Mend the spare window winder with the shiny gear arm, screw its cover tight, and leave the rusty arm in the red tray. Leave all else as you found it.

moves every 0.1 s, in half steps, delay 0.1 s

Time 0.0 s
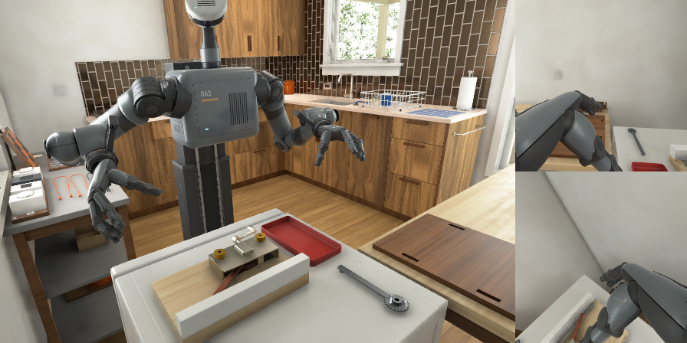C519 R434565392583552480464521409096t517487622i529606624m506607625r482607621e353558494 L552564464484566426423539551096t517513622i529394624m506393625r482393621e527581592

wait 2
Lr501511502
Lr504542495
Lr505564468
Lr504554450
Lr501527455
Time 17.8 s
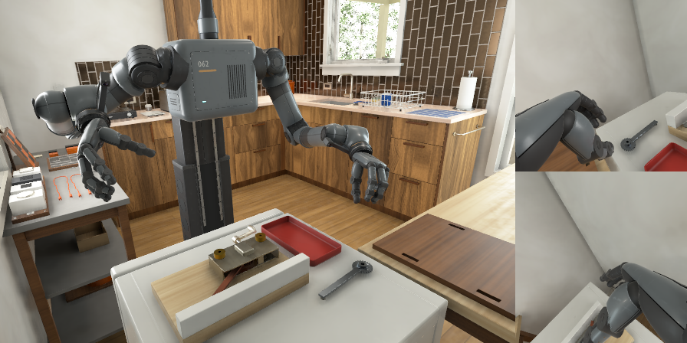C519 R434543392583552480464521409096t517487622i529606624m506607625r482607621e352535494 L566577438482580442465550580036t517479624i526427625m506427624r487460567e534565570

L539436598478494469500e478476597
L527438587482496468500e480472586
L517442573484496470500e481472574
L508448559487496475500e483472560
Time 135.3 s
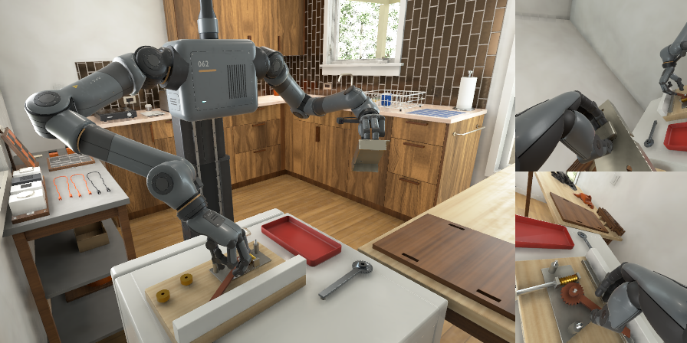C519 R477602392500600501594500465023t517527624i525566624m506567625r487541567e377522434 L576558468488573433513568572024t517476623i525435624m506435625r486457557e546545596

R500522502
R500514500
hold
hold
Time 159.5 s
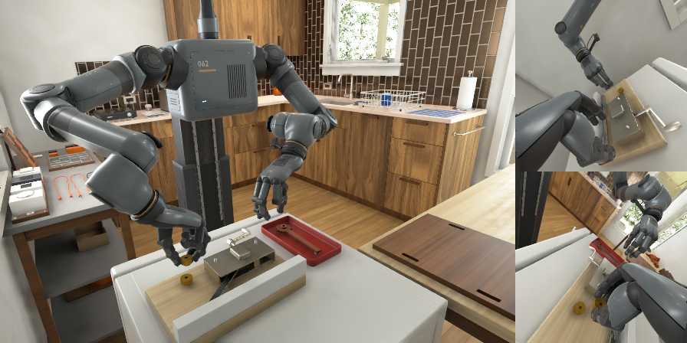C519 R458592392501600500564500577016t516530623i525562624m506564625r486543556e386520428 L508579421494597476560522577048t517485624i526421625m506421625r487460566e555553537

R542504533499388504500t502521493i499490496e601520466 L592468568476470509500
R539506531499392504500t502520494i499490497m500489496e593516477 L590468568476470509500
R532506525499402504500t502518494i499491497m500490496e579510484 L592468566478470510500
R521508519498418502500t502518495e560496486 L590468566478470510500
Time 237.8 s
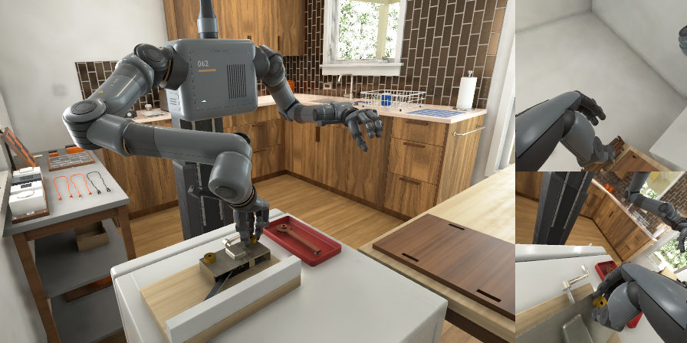C519 R488599417499600500556500583017t517530623i525563624m506564625r487540561e398526425 L576553468515565425488576563048t517485624i526421625m506421625r487460566e533549601

R500496498500606498500t502513496i499493498m500492497
R500496502502602498500t501510497i500494498m500493497r500501497e424494533
R501496504503598496500t501508498i500495499m500494498e436538554
R501496504501594496500i500494498m500492497e449568569
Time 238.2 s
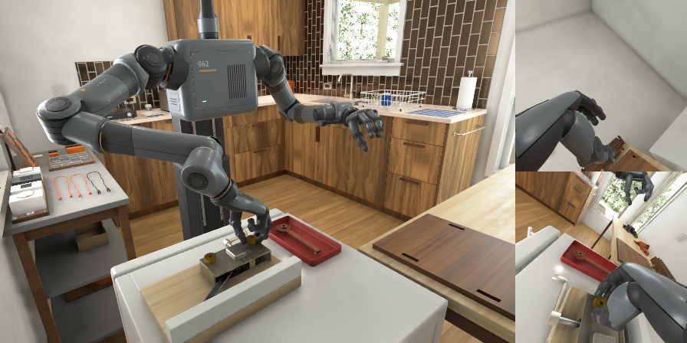C519 R488599417498600501596501530018t517530623i525563625m506565625r487541558e386525430 L576553468515565425488576563048t517485624i526421625m506421625r487460566e533549601

R501494504500598498500t502514496i499492498m500490496r500501499
R501496504500600500500t502516495
R503498505498604500500t502516495i499491497m500488495r500501499
R502498502498608500500
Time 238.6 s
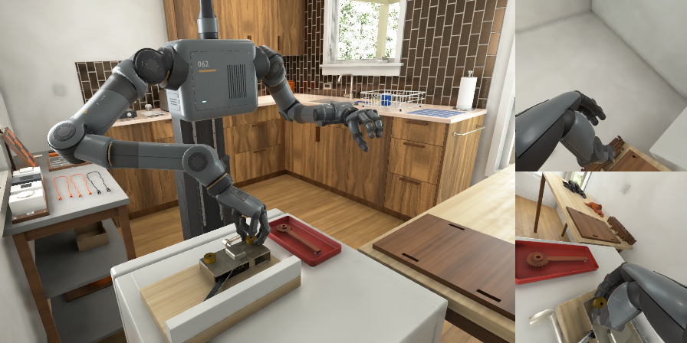C519 R489599418499600502591501458017t516530623i525562625m506565625r487542557e379541445 L576553468515565425488576564048t517485624i526421625m506421625r487460566e533549601

R502498502498608500500t502515496i499492498m500489496
R502498502500608502500i499493498
R502500502500608502500
R502500502500608502500t502513497m500490496e607548545
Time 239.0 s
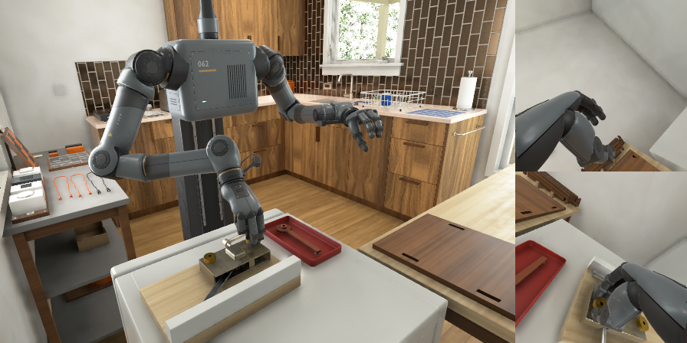C519 R489599418501600501533501406017t516530623i525562625m506565625r486543556e391560462 L576553468515565425488576564048t517485624i526421625m506421625r487460566e533549601

R502500502500608502500t502511497i500494498m500491496
R501500504502580502500t502509498i500495499m500492497
R501500506502536502500t502507498i500497499m500494497
R501500506500510502500t502506499m500493498
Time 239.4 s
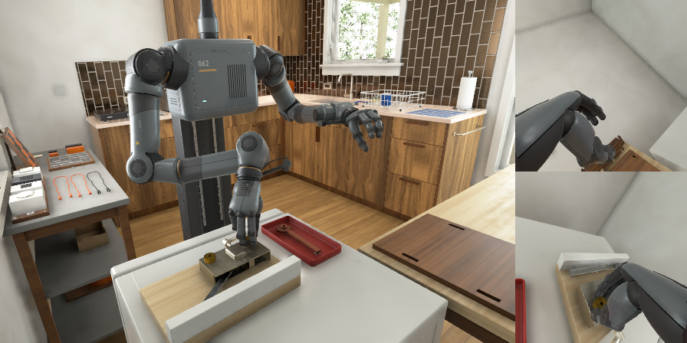C519 R489599417501600501468501405018t516530623i525563625m506565625r486543556e414568471 L576553468515565425488576564048t517485624i526421625m506421625r487460566e533549601

hold
Rm500492497r500500501
R501500506502500502500t500503499i500498499m500496498
R501500506502504502500t499500500i500499500m500500499r500500499
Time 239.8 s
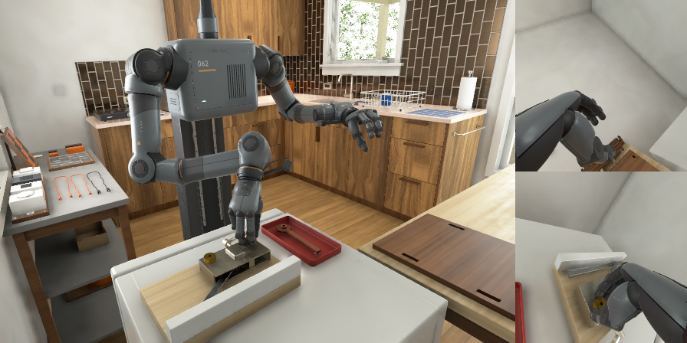C519 R489599417501600500467500406018t517529624i525563625m506565625r486543556e414568471 L576553468515565425488576563048t517485624i526421625m506421625r487460566e533549601

R501498506502506502500t500499500i500501500m500501500r500500499
R501496506502508502500t500498500i500502500m500502500
R499496504500478502500t500497500i500502500m500502500
R499496504500428502500t500496500i500503500m500502500e422486471
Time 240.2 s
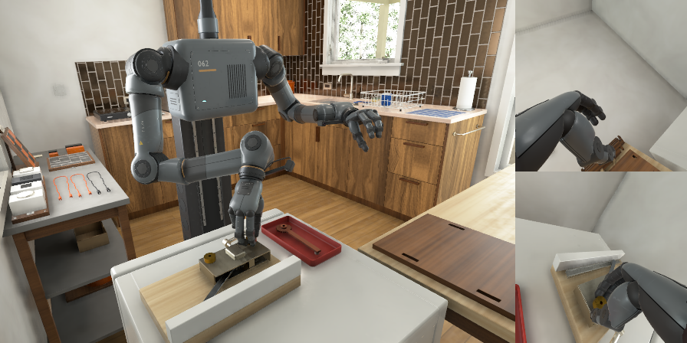C519 R490598418500600500469500405023t517527624i525566625m506569626r486543556e414568471 L576553468515565425488576563048t517485624i526421625m506421625r487460566e533549601

R497496504500396502500t500493500i501508500m500506499r500499505
R495496503500388502500m500505499r500498507
R498498502500386500500i500505500r500498508e393440447
R500498502500386500500m500501500r500499506
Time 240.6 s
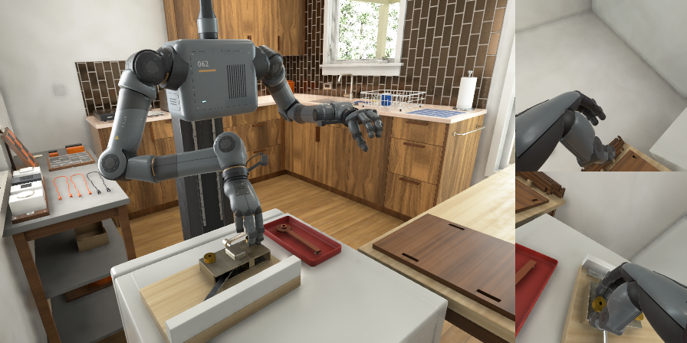C519 R489598418499600501536501407035t517522624i526573625m506573625r487541561e396563464 L575553468515565425488576563048t517485624i526421625m506421625r487460566e533549601

R500498502498386500500r500500504
R498498500498388500500m500499500
R498498498500392500500
R497500493500400500500r500500501
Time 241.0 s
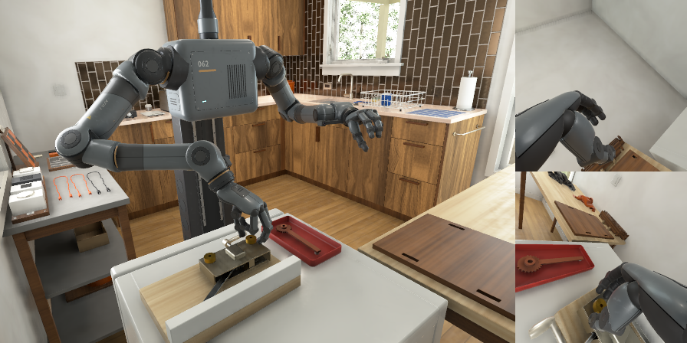C519 R489598418499600500597501474036t517521624i526574625m506573625r487541566e379540444 L575553468515565425488576563048t517485624i526421625m506421625r487460566e533549601

R498500491500402500500
R500500492500404502500e541448441
R501498496500404502500e558482457
R500498500500398500500
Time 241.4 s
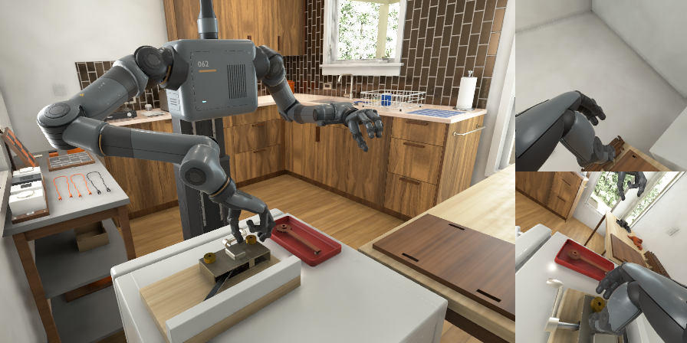C519 R488598417499600500590501544036t517521624i526574625m506573625r487540567e386528431 L576553468515565425488576563048t517485624i526421625m506421625r487460566e533549601

R500498498500388500500
R502500498500386502500
R504502501500386502500
R502502502500386502500
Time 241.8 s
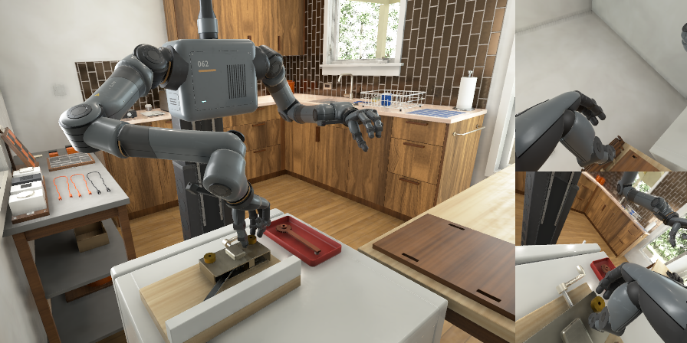C519 R488598417501600500529500596036t517521624i526574625m506573625r487540567e405529425 L576553468515565425488576564048t517485624i526421625m506421625r487460566e533549601

R502502502499384504500
R500504500497386504500e592488491
R500504500498396502500e571478492
R500500500500432502500
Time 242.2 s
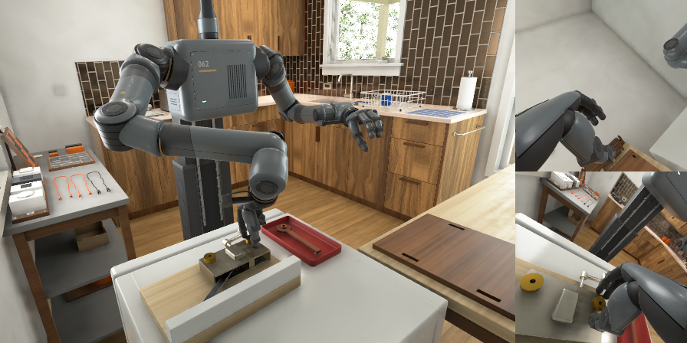C519 R488599417501600501449500586036t517521624i526574625m506573625r487541567e423527422 L576553468515565425488576563048t517485624i526421625m506421625r487460566e533549601

hold
hold
hold
R500500500
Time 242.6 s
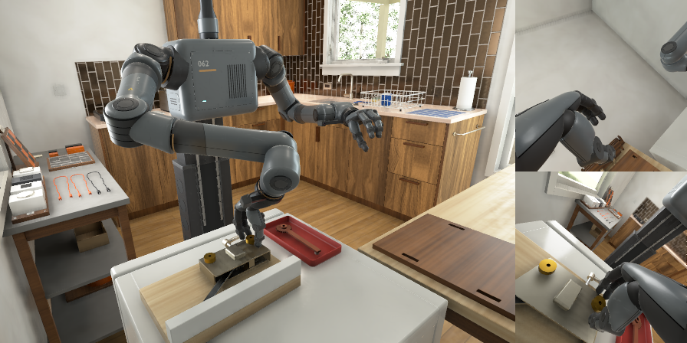C519 R488599417500600501440499580036t517521624i526574625m506573625r487541567e426526422 L576553468515565425488576563048t517485624i526421625m506421625r487460566e533549601

Rt500503500i500496500m500497500
R500500500500502500500t500505500i499494500m500495500
R498500500500506500500i499494500m500495500
R496500497500508500500t500504500i499493500m500495500
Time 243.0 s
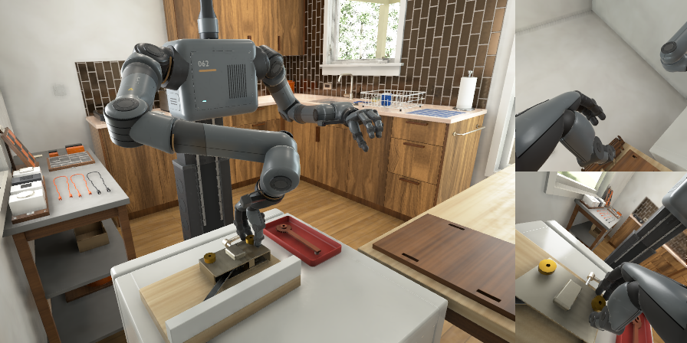C519 R488599417500600501441499581029t517524624i526569625m506570625r487541567e426526422 L576553468515565425488576563048t517485624i526421625m506421625r487460566e533549601

R496500497500508500500t500504500m500495500
R498500498500508500500t500504500m500495500
R500500500500508500500t500504500m500497500
R500498500500508500500t501508498i499493498m500496498
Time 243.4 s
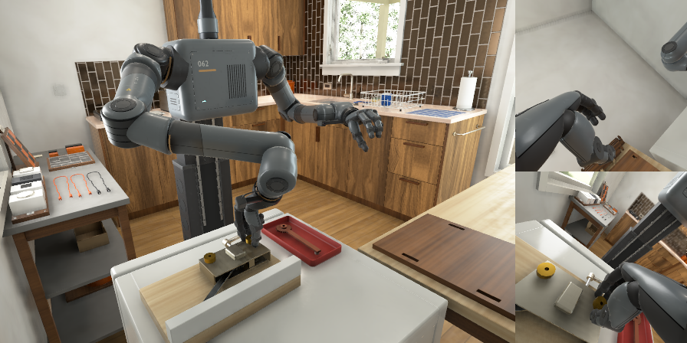C519 R488599416500600501447499585021t517527624i525564625m506565625r487541567e424526422 L576553468515565425488576563048t517485624i526421625m506421625r487460566e533549601

R500498500500514500500t503525491i499484495m500487494r500500497
R500500500500548500500t505536484i498479492m500482491e472500498
R502498500500586498500t503529488i499484494m500485493r500500497
R502496500502604498500t502522492i499486495m500487495r500500497
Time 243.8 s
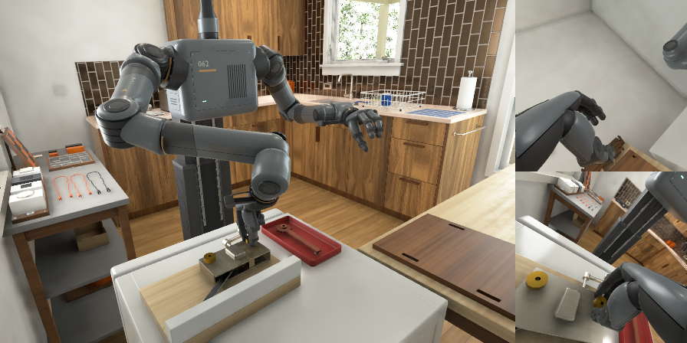C519 R488599417500600500480500598016t517530623i525562625m506564624r487541564e418527422 L576553468515565425488576563048t517485624i526421625m506421625r487460566e533549601

R502496500502608498500t501515495i499490497m500491497r500500497
R502496500500608498500t502512497i499491498m500492498e405496513
R502496500500608498500t502510498i499492498m500493498r500500497
R502496498500608498500t502508498i499493498m500494498
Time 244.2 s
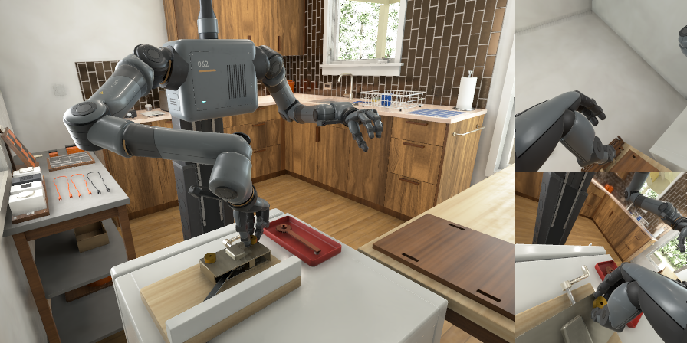C519 R488599417499600500557500582018t517529623i525562625m506564625r487541561e398527425 L576553468515565425488576563048t517485624i526421625m506421625r487460566e533549601

R500496498500604498500t501508498i500494498m500495498r500501497
R500496500501600496500t501506498i500496498m500496498e426496533
R500496502501594496500t500503500i500496499m500497499r500501499e438520544
R502496502501592496500t500503499m500496498r500501501
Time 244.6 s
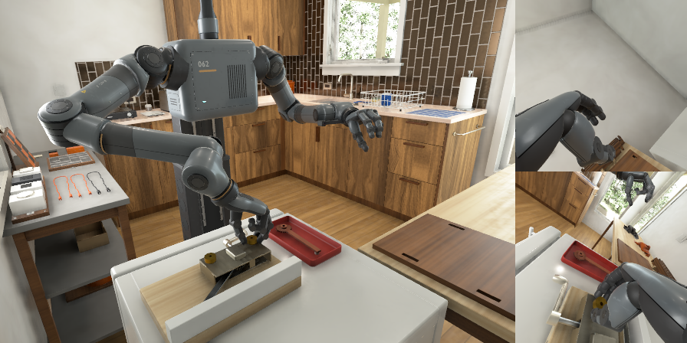C519 R488599417499600501598501521019t517529623i525563625m506565625r487542558e383527433 L576553468515565425488576563048t517485624i526421625m506421625r487460566e533549601

R501496504500590498500t501507499i500494499m500494498
R501498504500594500500t501510497i499493498m500492497r500501500e484586574
R502498502498600500500t502509498i500495498m500492497r500500499
R502500502498608500500t501506499i500496499m500494498r500500498
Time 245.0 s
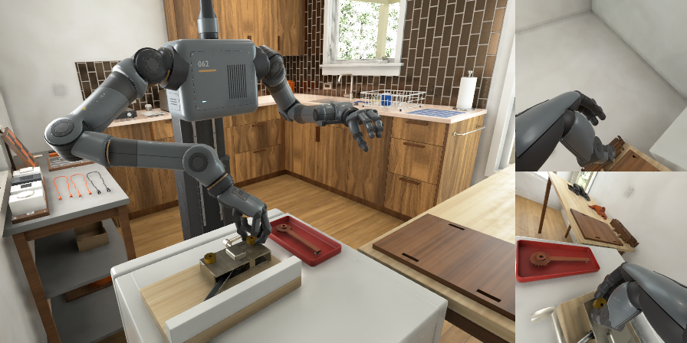C519 R489599418499600502592501462017t516529623i525561625m506565625r487542559e379538442 L576553468515565425488576564048t517485624i526421625m506421625r487460566e533549601

R502500502498610500500t501504499i500497499
R500500502500608500500t501505499e576580565
R500502502500608500500t501504499m500494498
R502502502500608502500t501503499i500497499m500495498r500500501
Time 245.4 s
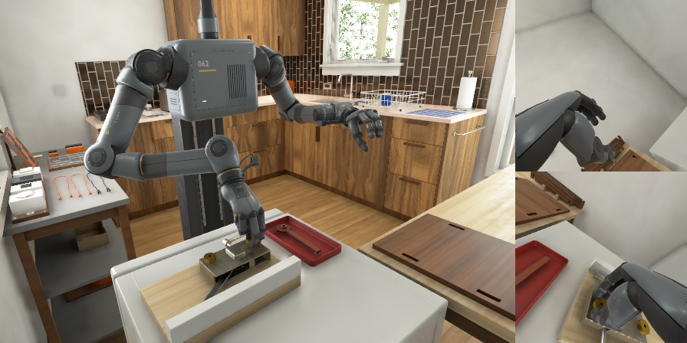C519 R489599418501600502537501407018t517529623i525562625m506566626r487542557e390558459 L576553468515565425488576563048t517485624i526421625m506421625r487460566e533549601

R501502504502610502500r500500502e618542541
R501502506502588502500t501505499m500494497
R501500506499546504500t501507499i500495499m500492497
Rt501512497i499492498m500489496
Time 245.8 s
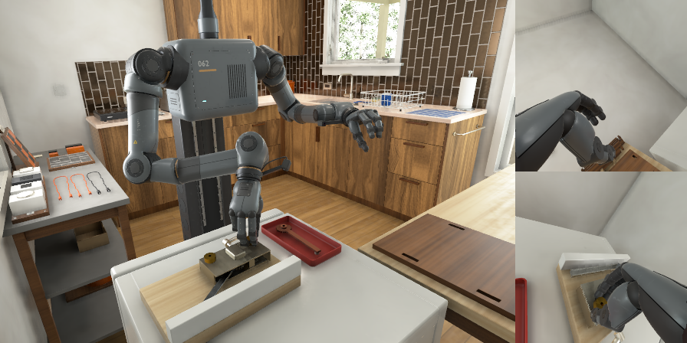C519 R490599417501600500467501405018t517530623i525562625m506566625r487542559e413568468 L576553468515565425488576564048t517485624i526421625m506421625r487460566e533549601

Rt501515496i499490497m500487495r500500499
R500500508t501513496i499491497m500489496r500500498
Rt501507498i500496499m500495498r500500499
R503500507502504500500t500501500i500501500m500499500r500500501
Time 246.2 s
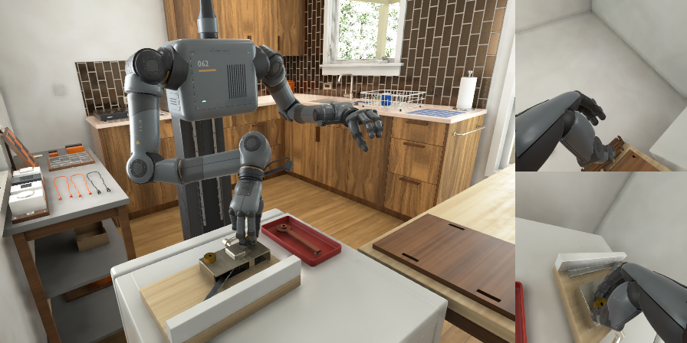C519 R490599417500600500467500406017t517530623i525561625m506565625r487542557e414568468 L576553468515565425488576564048t517485624i526421625m506421625r487460566e533549601

R501500506502506500500t500499500i500501500m500501500
R501498506502508502500t500498500i500502500m500501500
R501498504500484502500t500497500i500502500m500502500
R499496504500438502500t500497500i500502500m500502499
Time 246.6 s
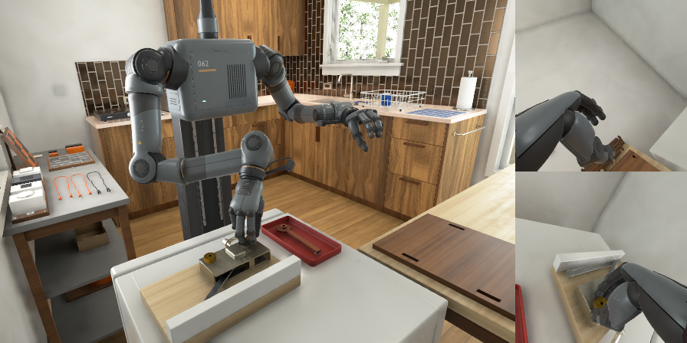C519 R490598418500600501464501407021t517529623i525565625m506569626r487542559e415568469 L576553468515565425488576563048t517485624i526421625m506421625r487460566e533549601

R497496504500402502500t500492500i501510499m500507499r500499503e395472464
R495496503498388502500i501508499m500506499r500499505
R495498503498388502500t500495500m500503499r500498506
R498498502500388500500i500502500m500499500e404426441
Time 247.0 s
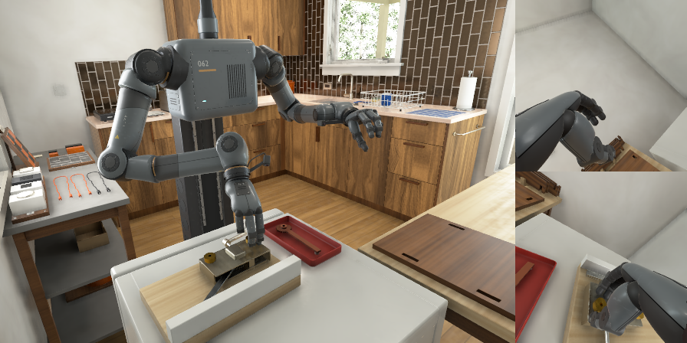C519 R489598418499600500542500409036t517521623i526573624m506575625r487541563e391560460 L575553468515565425488576563048t517485624i526421625m506421625r487460566e533549601

R500498500500386500500r500499503
R500496498498386500500
R498498498498392500500
R497498495500398500500
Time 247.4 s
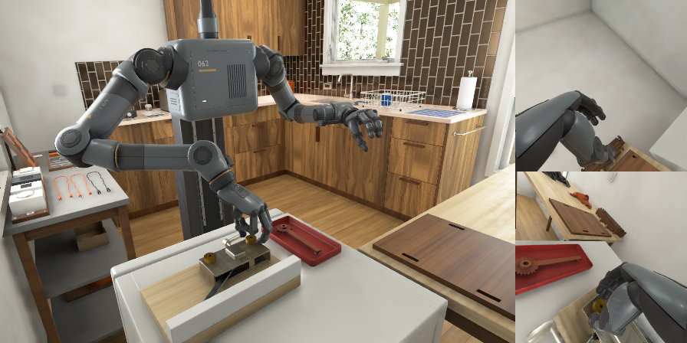C519 R489598418499600500595501470036t517521623i526573625m506573625r487540566e379539444 L576553468515565425488576563048t517485624i526421625m506421625r487460566e533549601

R497500493500406500500e519414426
R500498492498408500500
R499500496498408502500
R501498496500402502500
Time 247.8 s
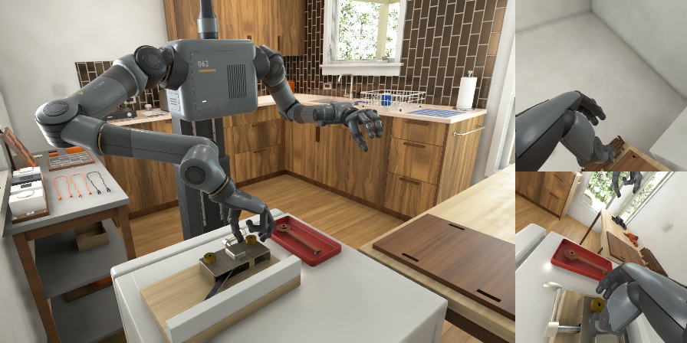C519 R488598417500600500595500530036t517521623i526573625m506573625r487540566e383527433 L576553468515565425488576563048t517485624i526421625m506421625r487460566e533549601

R500500498500392502500
R502498498500386500500
R502500500500386502500
R502502502499386504500
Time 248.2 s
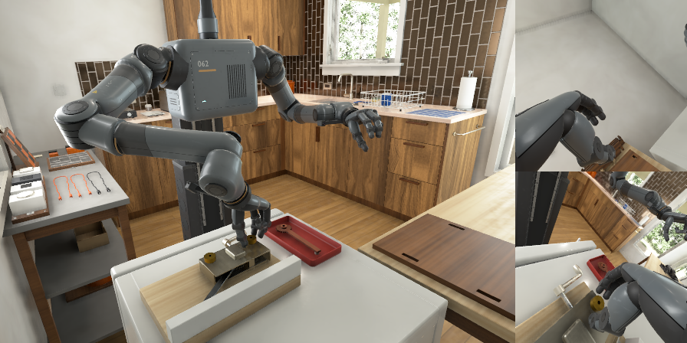C519 R488598417501600500536500593036t517521623i526573625m506573625r487540566e404527424 L576553468515565425488576564048t517485624i526421625m506421625r487460566e533549601

R502502502499386504500
R502504500500386502500
R500504500498384502500
R500502500498412502500
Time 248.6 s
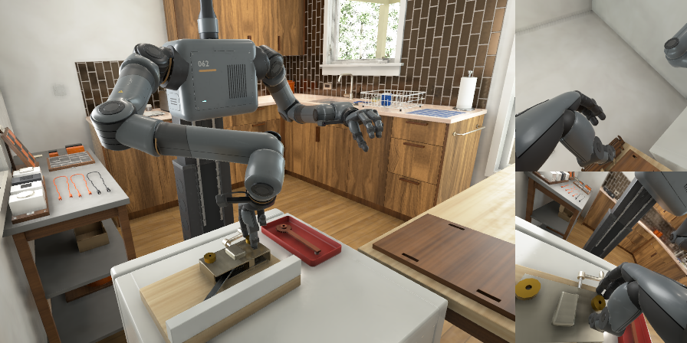C519 R488599417501600501455500589036t517521623i526573625m506573625r487540566e423527422 L576553468515565425488576563048t517485624i526421625m506421625r487460566e533549601

R500500500500460502500
R498500500500490502500
hold
R500498500
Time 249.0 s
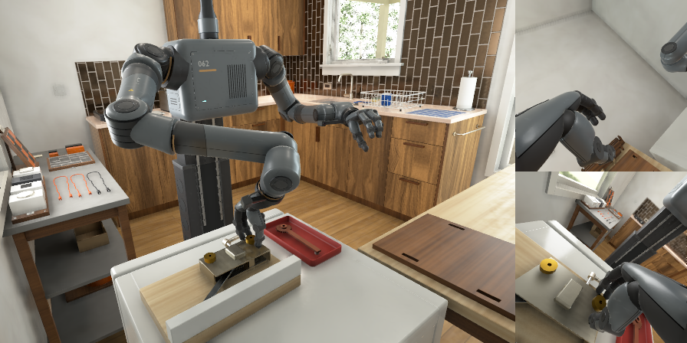C519 R488599417500600501440499580036t517521623i526573625m506573625r487540566e426527422 L576553468515565425488576563048t517485624i526421625m506421625r487460566e533549601

hold
hold
hold
hold
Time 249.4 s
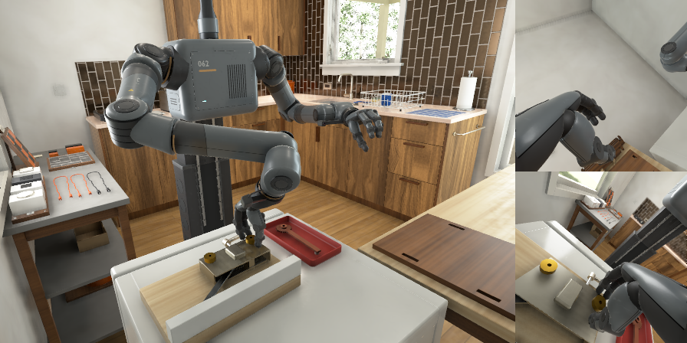C519 R488599417500600501440499580036t517521623i526573625m506573625r487540566e426527422 L576553468515565425488576563048t517485624i526421625m506421625r487460566e533549601

R500500500500504500500t500503500i500497500m500496500
R500500500500506500500t500508500i499491500m500495500
R498500500500508500500t500509500i499490500m500495500
R498500500500508500500t500504500i500495500m500495500
R498500500500508500500t500503500m500495500
